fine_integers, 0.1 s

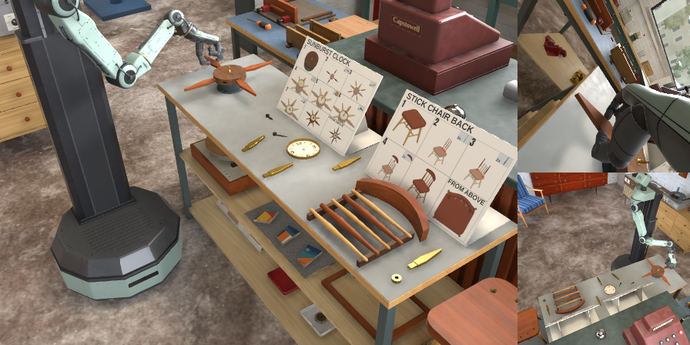R -28 608 53, 38 2 -93, 3 100 3, 15, tips 23 33 129, 23 79 131, 8 55 75, -13 52 67. Base. Camera 1975 -387 1105, -69 41 -60, 54 84 -5
-2848,60766,5326,460,27533,336,1470,2269,3295,12882,2312,7886,13055,805,5462,7509,-1333,5183,6709,0,0,0

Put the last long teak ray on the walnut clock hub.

-2599,60785,5404,467,27530,332,0,2273,3881,12612,2414,7251,12769,808,5464,7499,-1331,5187,6701,-12,-1,6
